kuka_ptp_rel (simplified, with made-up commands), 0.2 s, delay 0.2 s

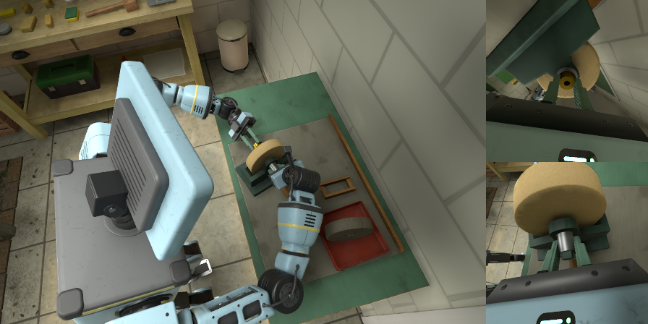R joints 88 2 -62 71 -93 74 -44, 509 141 975, -14 65 -75, 98 22 0, 27. L joints 72 70 -76 92 1 57 15, 481 266 979, 22 -98 0, 64 14 75, 27. Torso joints 451. Base. Camera 289 -301 1922, 11 47 -87, 94 -33 -6

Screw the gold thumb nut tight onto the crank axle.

R: GRIP(0.3)
L: PTP_REL {A1 -3.91, A2 -0.60, A3 5.24, A4 -0.04, A5 -2.54, A6 0.13, A7 -20.72}
L: GRIP(21.9)
